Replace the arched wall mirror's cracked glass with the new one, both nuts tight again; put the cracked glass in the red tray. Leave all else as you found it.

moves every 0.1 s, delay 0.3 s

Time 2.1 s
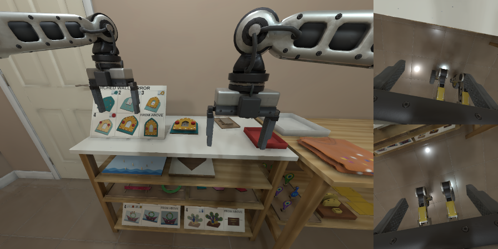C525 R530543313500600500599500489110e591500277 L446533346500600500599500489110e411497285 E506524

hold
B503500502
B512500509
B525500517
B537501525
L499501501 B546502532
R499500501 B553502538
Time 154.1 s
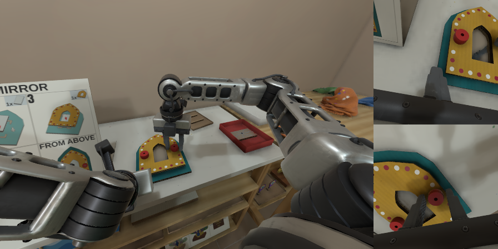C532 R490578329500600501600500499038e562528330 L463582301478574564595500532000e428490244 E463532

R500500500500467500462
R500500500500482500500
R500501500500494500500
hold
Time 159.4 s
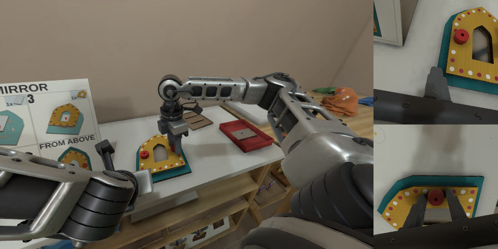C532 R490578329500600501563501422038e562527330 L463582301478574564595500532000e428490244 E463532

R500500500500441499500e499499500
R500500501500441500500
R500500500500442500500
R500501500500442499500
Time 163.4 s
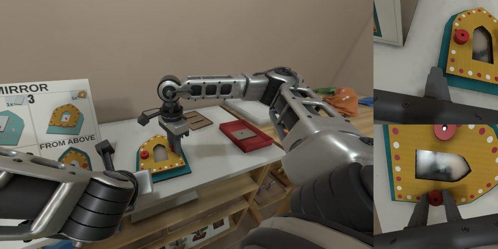C532 R490578329501600501442500582027e562523330 L463582301478574564595500532000e428490244 E463532

L501496500
R499501502 L501489500
R495501505 L500481500
R491501509 L499478498500500500536
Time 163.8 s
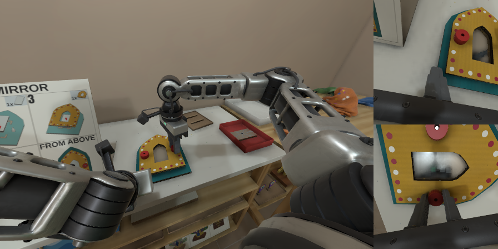C532 R490578329501600501447500585026e562523330 L463582301478574564595500532000e428490244 E463532

R487501514 L495473489
R483501517 L491468478500500500540e490477466
R481500518 L487467470500500500540e486476457
R481500519 L486470466500500500540
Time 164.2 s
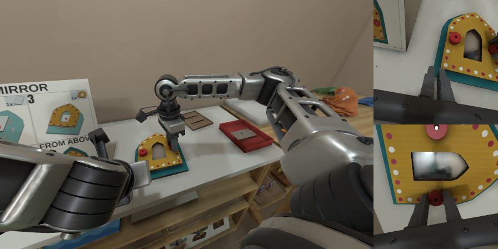C532 R487578332501600501449500586026e560523330 L463573300478574563595500532022e427486240 E463532

R481500519 L488477471500500500535
R481500519 L491484480
R481500519500500501500 L495492490
R481500519
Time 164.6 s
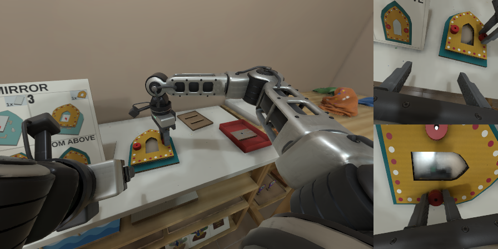C532 R479578340501600501449500586026e551523331 L457559286479574564595500532102e421477222 E463532

R481500519
R482500518
R486500515
R490500511
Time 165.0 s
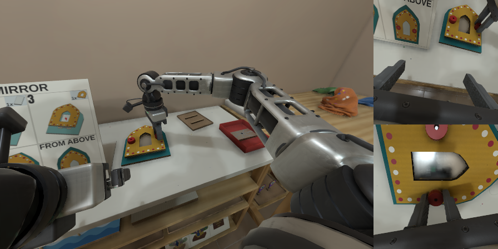C532 R470578349500600500449500586026e542524332 L456556282479574564595500532110e418475214 E463532

R494500506
hold
hold
hold
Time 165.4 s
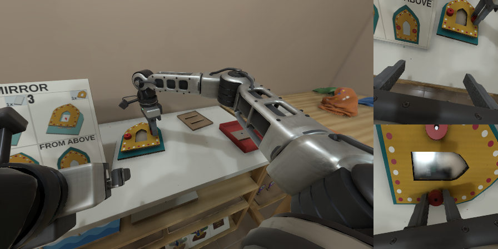C532 R465578354500600500449500586026e534524331 L456556282479574564595500532110e418475214 E463532

R500500500500500500516
hold
hold
hold
R500497500
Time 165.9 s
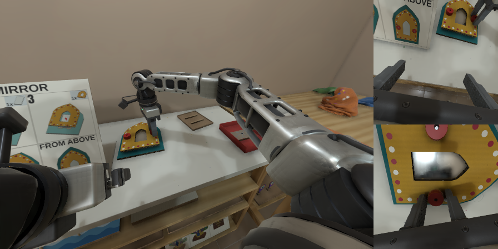C532 R465578355500600500448500586042e533524331 L456556282479574564595500532110e418475214 E463532

R500490500
R500484500
R500481499
R506476496500500500522
R515470490
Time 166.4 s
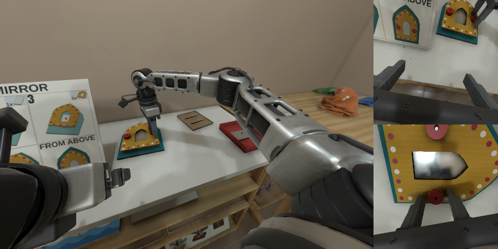C532 R465576355500600500449500586042e533523331 L456556282479574564595500532110e418475214 E463532

R525467485500500500540e527481498
R531467480500500500532e533482497
R529472480500500500525
R522480485
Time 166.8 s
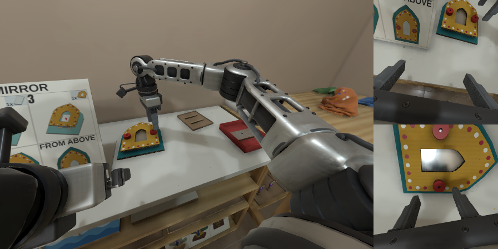C532 R468566352500600501449499586064e536519330 L456556282479574564595500532110e418475214 E463532

R513489491499500499500
R506496496
hold
hold
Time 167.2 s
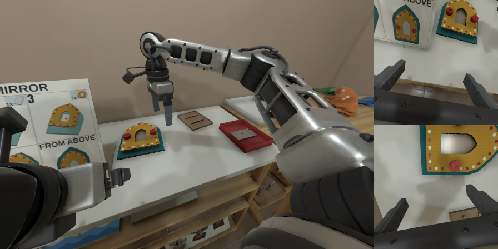C532 R479553345499600501448499586110e549513329 L456556282479574564595500532110e418475214 E463532

hold
hold
hold
hold
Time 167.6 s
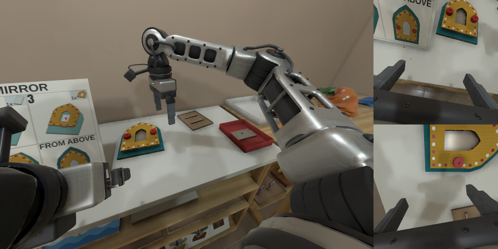C532 R481552344500600501448500586110e550513329 L456556282479574564595500532110e418475214 E463532

hold
hold
hold
hold
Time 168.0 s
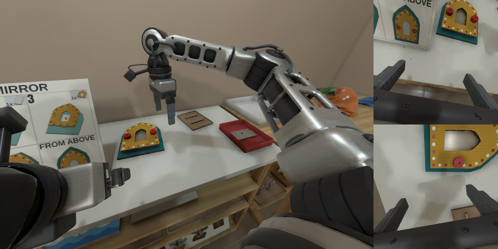C532 R481552344500600500448500586110e550513329 L456556282479574564595500532110e418475214 E463532

hold
hold
hold
hold
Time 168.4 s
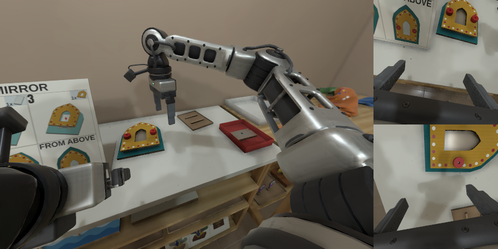C532 R481552344500600500448500586110e550513329 L456556282479574564595500532110e418475214 E463532

done
